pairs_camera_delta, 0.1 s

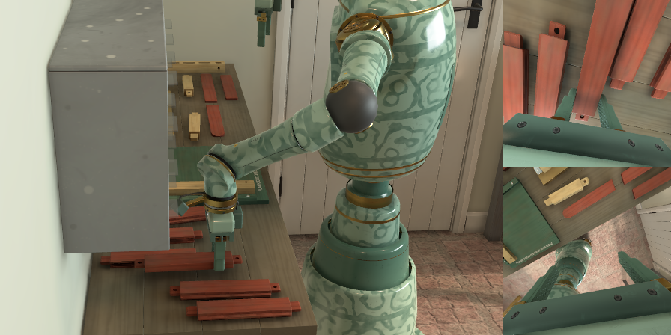R 35 -372 2065, -4 90 44, 14 -43 89, 110. L -69 187 1502, -5 90 44, -15 -44 89, 40. Base. Camera 867, 4 -90 -44

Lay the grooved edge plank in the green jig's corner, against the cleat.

R: position x=+0 y=+0 z=+0 rotation rx=+0.0 ry=+0.0 rz=+0.0 | L: position x=-8 y=-40 z=+25 rotation rx=-0.4 ry=+8.1 rz=+4.0 grip=-12 | base forward=+0 left=+0 turn_left=+0.0
